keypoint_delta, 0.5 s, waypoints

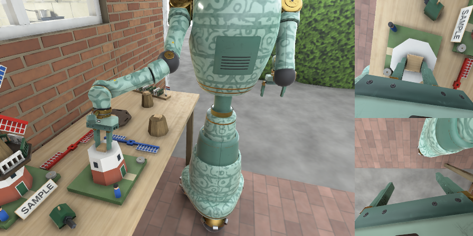R 581 515 1138, 0 100 -1, -100 0 5, 110. L -294 495 621, -7 97 -25, -96 0 28, 40. Base. Camera 1402, 0 51 86, 100 1 0

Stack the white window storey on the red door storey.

R500500500 L500500499483501507518501497
